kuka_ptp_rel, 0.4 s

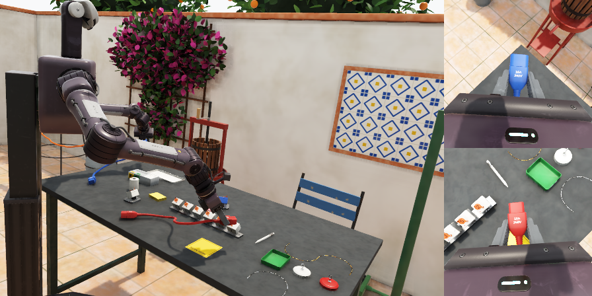R joints 26 66 -43 92 -38 -30 -87, 568 -407 122, 56 -8 -82, -13 -99 0, 33. L joints 2 56 5 78 -46 -62 -66, 470 656 142, 19 58 -79, 95 -32 0, 33. Torso joints 855. Base. Camera 69 -1440 660, 40 89 -23, 92 -38 11

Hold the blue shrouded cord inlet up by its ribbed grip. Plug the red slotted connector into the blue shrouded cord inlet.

R: PTP_REL {A1 4.53, A2 3.58, A3 3.97, A4 10.18, A5 -11.06, A6 -0.44, A7 5.75}
R: GRIP(0.0)
L: PTP_REL {A1 -8.46, A2 6.70, A3 11.74, A4 13.12, A5 -10.29, A6 5.57, A7 -1.62}
L: GRIP(0.0)
